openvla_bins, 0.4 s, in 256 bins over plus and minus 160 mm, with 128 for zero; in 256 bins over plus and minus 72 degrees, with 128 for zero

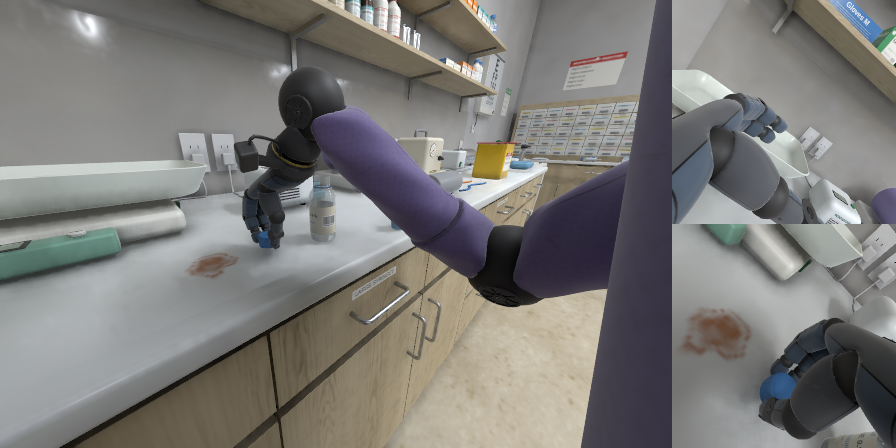R -107 19 356, 0 94 33, -71 -23 67, 22, tips 19 21 105, 26 59 106, 7 59 107. L -229 -130 69, 34 -19 92, 93 20 -31, 83, tips 17 11 104, 26 -92 107, 7 -92 107. Camera 170, 0 -94 -34

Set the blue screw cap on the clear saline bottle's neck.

128 87 114 128 86 113 23 128 126 129 128 129 129 128 129 128 128 128 128 128 128 128 255 128 128 128 128 128 128 128 128 128
